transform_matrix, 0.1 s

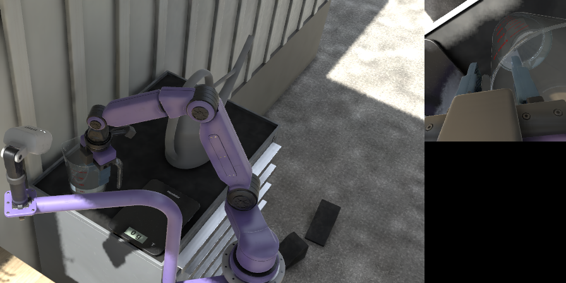R 295 370 100, 6 3 -100, 88 47 7, 45. Camera -817 444 1312, 68 -24 -69, -23 -97 11
matrix: -0.468 0.882 0.061 0.295 0.884 0.467 0.031 0.370 -0.001 0.068 -0.998 0.100; gripper: 0.045

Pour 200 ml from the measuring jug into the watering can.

gripper: 0.005
